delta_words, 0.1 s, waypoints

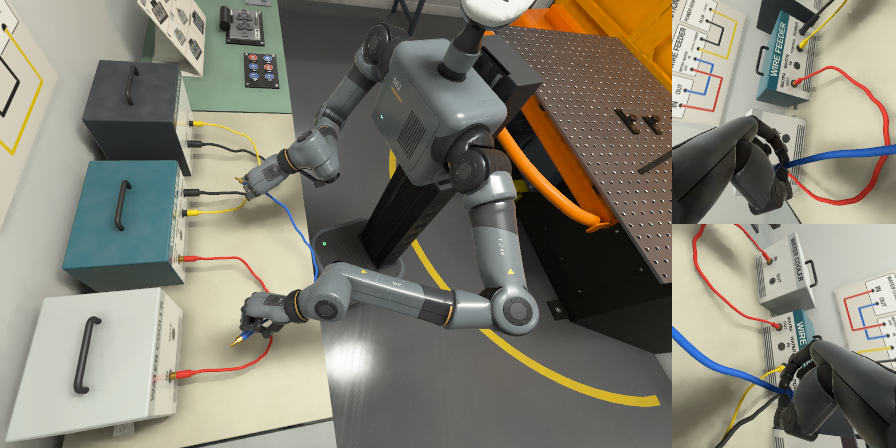R -99 742 515, -43 84 32, -68 -7 -73, 0, tips 16 32 108, 24 49 108, 6 45 63, -14 43 56. L -51 743 142, -29 84 -46, 90 7 -43, 0, tips 16 -36 107, 24 -52 109, 6 -45 63, -14 -43 56. Base. Camera 1719, 16 86 49, 98 -18 0

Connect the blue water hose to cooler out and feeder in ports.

R left 36 down 19 near 52 tipaway 1 ccw 11 tipright 3 open 1t503517491i499486490m500500500r500500500 L left 45 down 26 away 8 cw 12 tipright 3t504484492i499515490m500500500r500500500 B500500500
